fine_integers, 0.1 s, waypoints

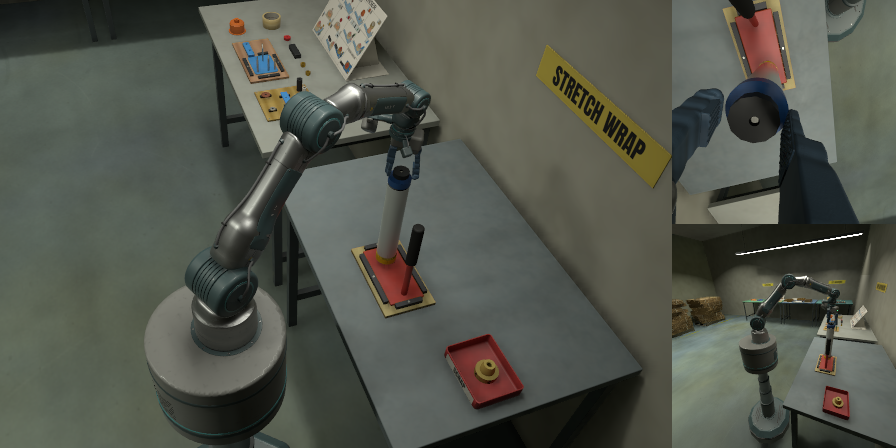R 649 108 409, -5 7 -100, -68 73 8, 60. Base. Camera -344 -797 1551, 46 52 -72, 79 -61 6
64928,10774,40894,11446,-29028,-1302,6010,0,0,0

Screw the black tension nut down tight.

64055,8164,40883,23536,-19875,-808,6010,46,1,0
